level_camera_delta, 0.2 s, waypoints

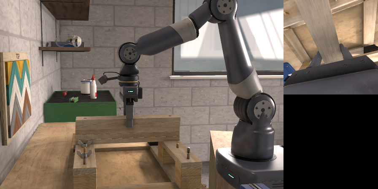R -44 222 1046, -1 100 1, -17 -1 99, 58. Base. Camera 403, 0 13 99, 100 -1 0

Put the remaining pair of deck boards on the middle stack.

R500501500499499499508 B500500500
